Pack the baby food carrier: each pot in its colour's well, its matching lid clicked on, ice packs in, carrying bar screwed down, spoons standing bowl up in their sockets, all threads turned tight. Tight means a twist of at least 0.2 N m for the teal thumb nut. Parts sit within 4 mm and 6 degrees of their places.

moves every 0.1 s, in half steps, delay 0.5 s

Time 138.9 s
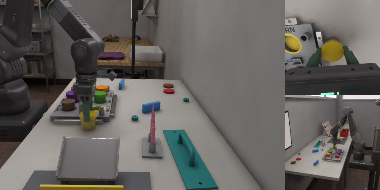C518 R453586446500600500505500400057e404455476

R497488510
R497490510
R497490510
hold
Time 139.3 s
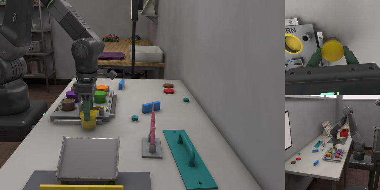C518 R453586446500600498505498400057e403455477

hold
hold
R499502510
R499508510
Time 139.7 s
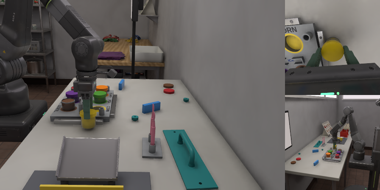C518 R453585446500600497505497400057e402454478

R499512510
R496512512
R496508514
R495504518
R495500518
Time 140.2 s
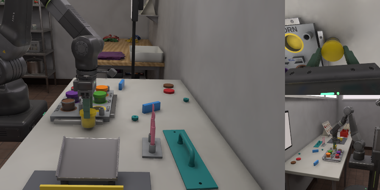C518 R453584446500600497506497400057e403454477

R495496518
R495492518
R496490516
R498488516
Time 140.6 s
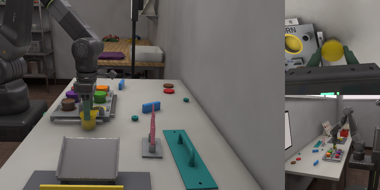C518 R453586446500600497505497400057e403455478

R496488514
R496494514
hold
hold
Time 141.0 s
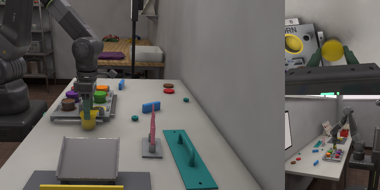C518 R453585447500600496505496400058e402454478

R495502503
R497506495
R497510492
R499508492502500500511
